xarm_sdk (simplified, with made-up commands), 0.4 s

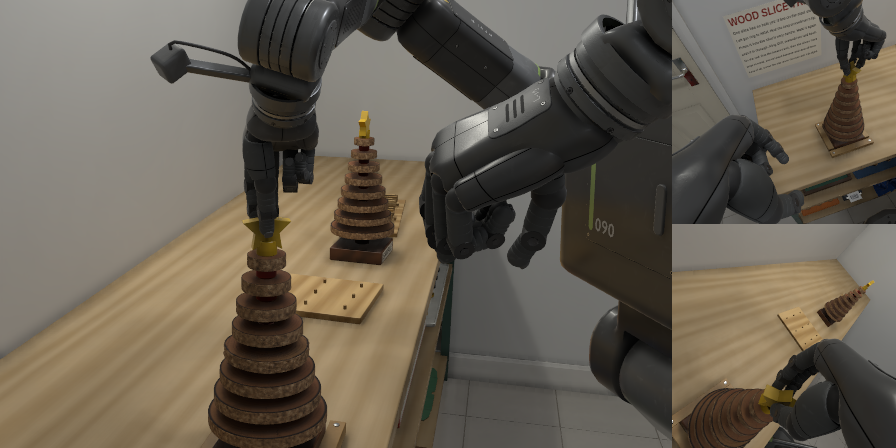R 479 -78 216, 0 0 -100, -14 -99 0, 8, tips 14 36 124, 23 59 125, 6 60 125, -10 42 56, -22 41 51. L 388 224 272, -18 -36 -91, -89 45 0, 20, tips 15 -22 124, 15 -71 126, 7 -43 74, -10 -40 66, -22 -39 60. Base. Camera 637 672 432, -29 -92 -27, -95 30 1
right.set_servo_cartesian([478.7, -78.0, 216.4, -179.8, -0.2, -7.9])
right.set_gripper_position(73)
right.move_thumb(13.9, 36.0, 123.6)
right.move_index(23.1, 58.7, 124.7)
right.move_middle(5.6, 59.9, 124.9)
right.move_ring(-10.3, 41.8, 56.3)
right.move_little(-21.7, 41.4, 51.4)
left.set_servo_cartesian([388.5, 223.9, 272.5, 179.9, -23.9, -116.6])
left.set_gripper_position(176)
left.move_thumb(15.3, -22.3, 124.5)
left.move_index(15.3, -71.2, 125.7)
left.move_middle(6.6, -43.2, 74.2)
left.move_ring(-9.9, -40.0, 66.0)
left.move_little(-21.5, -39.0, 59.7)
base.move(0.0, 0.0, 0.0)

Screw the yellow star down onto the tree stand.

right.set_servo_cartesian([478.2, -78.0, 216.4, -179.7, 0.0, -8.0])
right.set_gripper_position(96)
right.move_thumb(13.9, 34.9, 123.7)
right.move_index(23.2, 59.7, 124.8)
right.move_middle(5.7, 61.0, 124.9)
right.move_ring(-10.3, 41.0, 56.4)
right.move_little(-21.0, 40.6, 52.2)
left.set_servo_cartesian([388.8, 224.1, 272.2, 179.9, -23.9, -116.5])
base.move(0.0, 0.1, 0.0)
